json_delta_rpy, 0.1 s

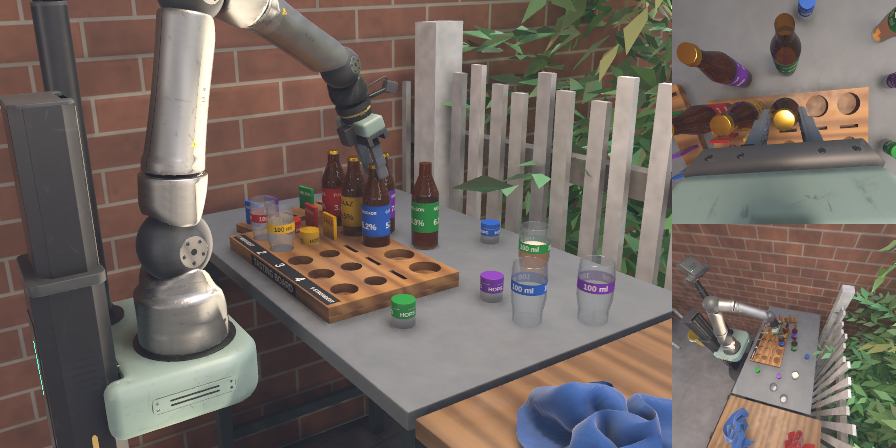R 502 133 186, 35 0 -94, 0 -100 0, 39. Base. Camera -235 -1000 522, 47 83 -32, 86 -50 -3

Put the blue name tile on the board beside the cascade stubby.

{"arm": {"position": {"x": 0.0, "y": 0.0, "z": 8.0}}}
